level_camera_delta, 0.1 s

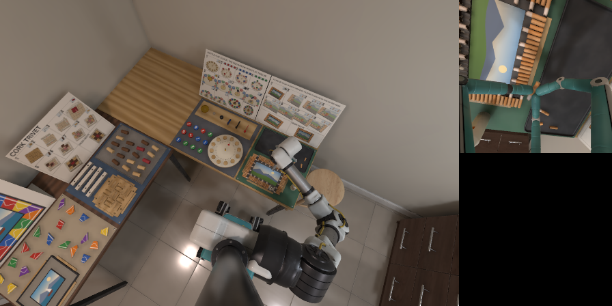R 288 1143 387, 7 99 9, 66 -11 74, 4, tips 0 -11 167, 6 4 168, -6 4 168. Camera 1178, 0 93 36, 100 0 0

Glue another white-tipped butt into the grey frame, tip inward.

R476499455503432499496t500504498i496497497m504497497
